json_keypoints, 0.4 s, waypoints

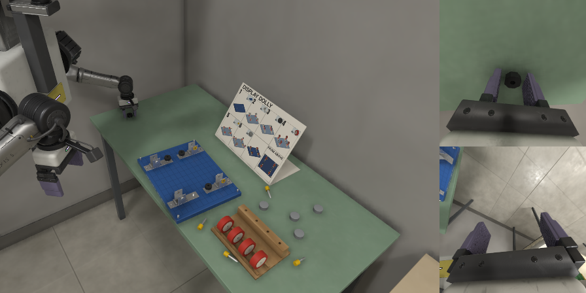R 311 -323 473, 0 0 -100, 0 -100 0, 94. L 116 582 21, 0 0 -100, -88 -47 0, 42. Base. Camera 710 -853 1052, -5 77 -63, 99 12 6
{"right": {"points": [310.5, -322.9, 592.7, 310.5, -266.1, 472.6, 310.6, -380.1, 472.8]}, "left": {"points": [116.2, 581.9, 141.4, 89.2, 566.9, 21.5, 143.4, 596.1, 21.4]}, "base": [0.0, 0.0, 0.000]}

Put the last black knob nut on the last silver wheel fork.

{"right": {"points": [310.6, -323.0, 592.7, 310.6, -266.2, 472.6, 310.7, -380.2, 472.8]}, "left": {"points": [116.3, 581.9, 142.2, 107.5, 576.8, 22.2, 125.1, 586.3, 22.2]}, "base": [0.1, -0.1, 0.000]}
